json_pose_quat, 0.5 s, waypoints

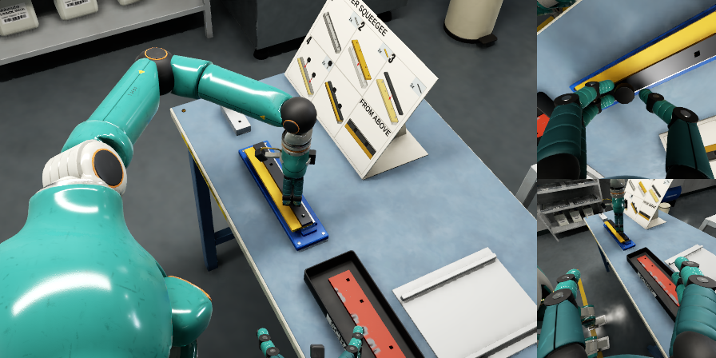R 335 -46 242, 24 86 -45, 96 -26 2, 126, tips 0 -75 146, 12 74 147, -12 74 147. L 419 372 72, 0 1 -100, 30 95 1, 34, tips 0 26 146, 12 -25 147, -12 -25 146. Base. Camera 178 -421 1120, 14 62 -77, 98 -22 1
{"right": {"position": [0.335, -0.046, 0.242], "rotation": [0.312, -0.674, -0.521, -0.420], "gripper": 0.126, "thumb": [0.000, -0.075, 0.146], "index": [0.012, 0.074, 0.147], "middle": [-0.012, 0.074, 0.147]}, "left": {"position": [0.419, 0.372, 0.072], "rotation": [0.003, -0.154, -0.988, -0.006], "gripper": 0.034, "thumb": [0.000, 0.026, 0.146], "index": [0.012, -0.025, 0.147], "middle": [-0.012, -0.025, 0.146]}, "base": [0.000, 0.000, 0.000]}

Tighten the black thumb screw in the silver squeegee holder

{"right": {"position": [0.335, -0.046, 0.243]}, "left": {"position": [0.418, 0.373, 0.071], "rotation": [0.002, 0.330, -0.944, -0.007], "gripper": 0.035, "index": [0.012, -0.026, 0.147], "middle": [-0.012, -0.024, 0.147]}}
